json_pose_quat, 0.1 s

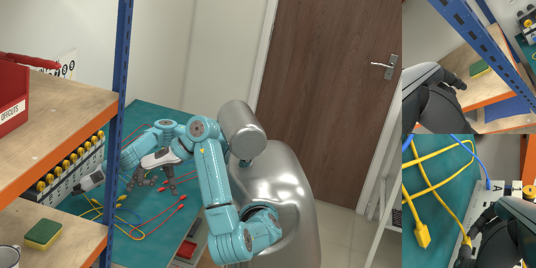R 702 -156 817, 49 -47 -73, 69 73 0, 4, tips 18 33 107, 18 59 108, 6 45 62. L 475 299 1151, 0 0 -100, -100 0 0, 72, tips 15 12 123, 16 -105 124, 6 -44 74. Base. Camera 555 1476 1938, -14 -88 -46, -99 8 14
{"right": {"position": [0.702, -0.156, 0.817], "rotation": [0.339, 0.343, 0.865, -0.136], "gripper": 0.004, "thumb": [0.018, 0.033, 0.107], "index": [0.018, 0.059, 0.108], "middle": [0.006, 0.045, 0.062]}, "left": {"position": [0.475, 0.299, 1.151], "rotation": [0.001, -0.707, 0.707, -0.001], "gripper": 0.072, "thumb": [0.015, 0.012, 0.123], "index": [0.016, -0.105, 0.124], "middle": [0.006, -0.044, 0.074]}, "base": [0.000, 0.000, 0.000]}

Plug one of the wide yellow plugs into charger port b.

{"right": {"position": [0.703, -0.140, 0.851], "rotation": [0.345, 0.305, 0.879, -0.121], "gripper": 0.000, "thumb": [0.019, 0.042, 0.101], "index": [0.020, 0.049, 0.102], "middle": [0.006, 0.045, 0.061]}, "left": {"index": [0.016, -0.106, 0.124]}}
